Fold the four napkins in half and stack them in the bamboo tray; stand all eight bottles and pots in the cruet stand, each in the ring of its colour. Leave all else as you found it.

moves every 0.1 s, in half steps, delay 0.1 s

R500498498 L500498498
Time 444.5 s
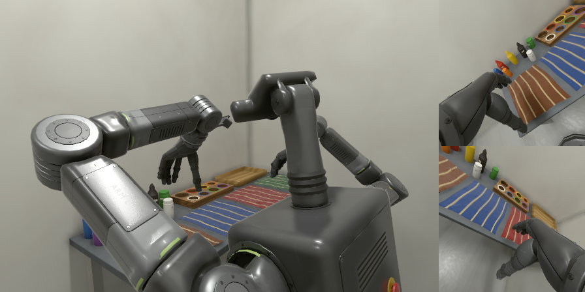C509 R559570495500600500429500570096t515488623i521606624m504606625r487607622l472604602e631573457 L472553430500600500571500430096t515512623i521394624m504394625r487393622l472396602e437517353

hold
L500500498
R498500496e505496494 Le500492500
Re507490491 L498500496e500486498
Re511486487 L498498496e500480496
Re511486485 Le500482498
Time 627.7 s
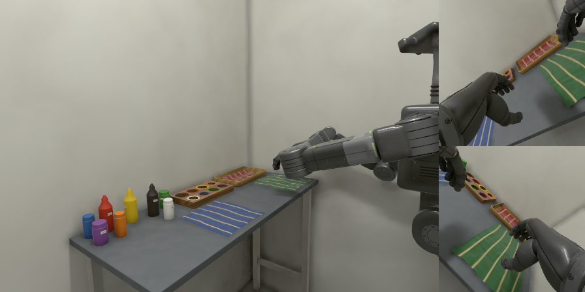C509 R597578597471595512412469535057t515511625i521583625m504583625r487583622l472586610e691578553 L572578552475595519575531442057t514489624i521417625m504417625r487417622l472415610e558548462

hold
hold
hold
hold
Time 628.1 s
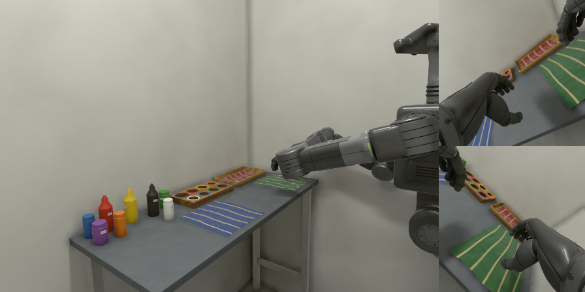C509 R596578597472595511412469535057t515511625i521583625m504583625r487583622l472586610e691578553 L571578552476595519575531442057t514489624i521417625m504417625r487417622l472415610e558547462

hold
hold
hold
hold
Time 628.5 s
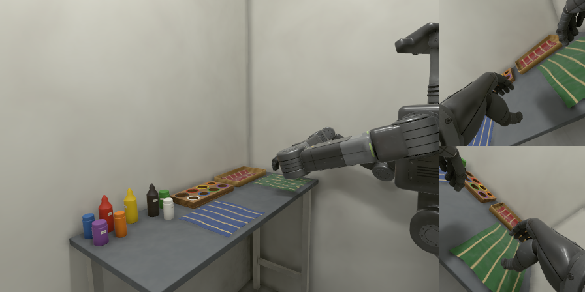C509 R596578597472595511412469535057t515511625i521583625m504583625r487583622l472586610e691578553 L571578552476595519575531442057t514489624i521417625m504417625r487417622l472415610e558547462

R518500504502504502500r500501500 L513500507502502502500
R537504513504508504500t500498500i500502500m500502500r500502500l500502500 L529506519506506505500t501502500i500498500m500498500r500498500l501498500
R562514523505512508500 L547514534507510507500
R574520530507516513500t500498500i500503500m500502500r500503500l500502500 L557522543509512509500r500498500
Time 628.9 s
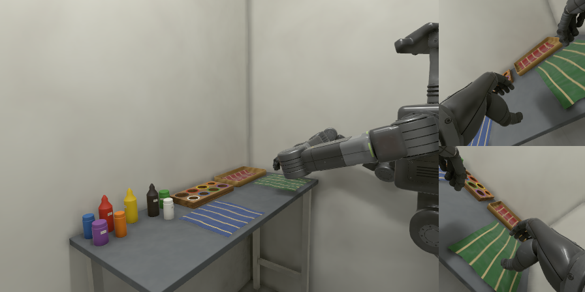C509 R602579600470594515414466538060t515509625i521584625m504584625r487585622l472588610e697580552 L575579556474594523572534440060t515490624i521416625m504416625r487416622l473413610e560549465

R576528531509518513500 L558526547511514511500t500502500i500498500m500498500r500498500l500499500e537514533
R572532530509520513500t500498500i500502500m500502500r500502500l501501500 L555532543511514511500t500502500i500498500m500498500r500498500l500498500e536514529
R562536525509520513500 L547536538511514511500t500502500i500498500m500498500r500498500e532516523
R554538521509518513500t500497500i500502500m500503500r500502500l500502499 L539540532511514511500t500502500i500498500m500498500r500498500l500498499
